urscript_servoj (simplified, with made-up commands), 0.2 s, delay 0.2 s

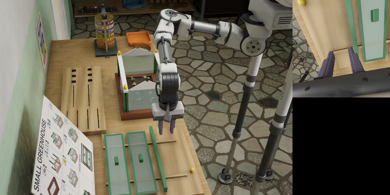R joints 20 101 -96 105 99 -81 -5, 658 264 109, 0 0 -100, 100 -1 0, 32. Torso joints 637. Base. Camera 906 1211 1013, -14 -78 -61, -99 17 1
servoj([0.3457, 1.7623, -1.6819, 1.8346, 1.7254, -1.4144, -0.0895])
rq_move(182)
set_torso([0.637])
set_base([0.000, 0.000, 0.0000])

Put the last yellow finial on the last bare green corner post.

servoj([0.1132, 1.7201, -1.7474, 1.7779, 1.6798, -1.3647, 0.0848])
set_torso([0.636])
